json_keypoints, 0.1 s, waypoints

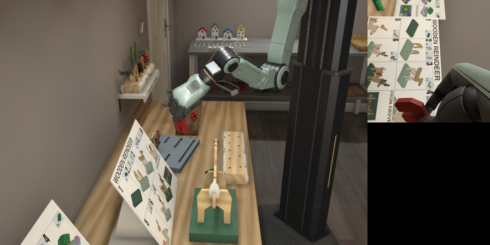R 647 29 294, 10 -55 -83, 98 20 -2, 0, tips 19 44 148, 22 67 150, 8 54 76, -13 51 67. Base. Camera 1293 1110 834, -48 -78 -41, -85 53 -2
{"arm": {"points": [634.7, 95.7, 393.3, 637.2, 27.4, 294.1, 656.8, 31.5, 293.8], "thumb": [19.4, 44.4, 148.4], "index": [21.7, 67.4, 150.3], "middle": [8.4, 54.2, 75.7], "ring": [-13.4, 51.4, 67.1]}, "base": [0.0, 0.0, 0.000]}

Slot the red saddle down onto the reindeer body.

{"arm": {"points": [633.3, 187.1, 399.7, 653.6, 123.0, 299.8, 671.6, 131.7, 299.8], "thumb": [20.4, 52.7, 145.4], "index": [22.7, 58.7, 147.3], "middle": [8.4, 52.8, 76.6], "ring": [-13.4, 51.4, 67.0]}, "base": [0.1, 0.0, 0.000]}
